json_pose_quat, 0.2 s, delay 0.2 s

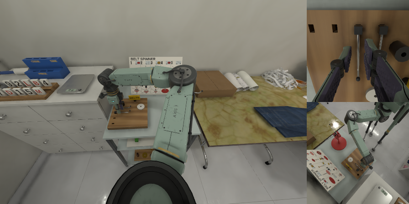R 692 200 65, 0 0 -100, 100 0 0, 22. Base. Head -3 45. Camera 237 -4 586, 70 -4 -71, -5 -100 0
{"arm": {"position": [0.692, 0.200, 0.065], "rotation": [0.001, 0.708, 0.707, 0.000], "gripper": 0.022}, "base": [0.000, 0.000, 0.000], "head": [-0.050, 0.792]}

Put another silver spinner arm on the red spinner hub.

{"arm": {"position": [0.694, 0.199, 0.051], "rotation": [0.001, 0.707, 0.707, 0.001]}, "head": [-0.049, 0.792]}
